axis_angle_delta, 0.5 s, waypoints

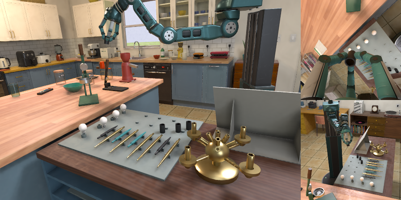R 742 116 483, 38 9 -92, -92 17 -36, 21, tips 0 -18 152, 16 9 152, -17 10 152. Base. Camera 425 1209 481, 9 -95 -31, -100 -7 -6

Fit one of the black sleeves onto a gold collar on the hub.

position: 0.0 0.0 0.0; gripper: 0.6; thumb: 0.1 1.6 -0.8; index: -1.7 -1.6 -1.2; middle: 1.6 -1.0 -0.9
base: 0.0 0.0 1.4
